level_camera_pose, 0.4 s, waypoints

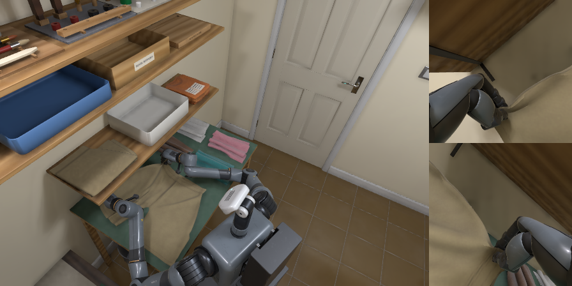R -230 1265 1082, -43 87 25, -76 -50 42, 0, tips 17 30 123, 23 46 123, 6 48 125, -13 48 121. L -503 1219 786, -57 75 33, 66 66 -37, 0, tips 15 -31 123, 23 -46 123, 6 -46 124, -13 -48 121. Base. Camera 1365, 5 71 70, 100 -7 0
R442816520457587525424450542000t500500500i500500500m500500500r500500500 L374805447443575533566566463000t500500500i500500500m500500500r500500500 B500500500

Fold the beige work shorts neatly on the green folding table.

R448811517451582529429443540000t504532487i499483491m500490494 L385798440436567537559574468000t505467486i499517492m500508495
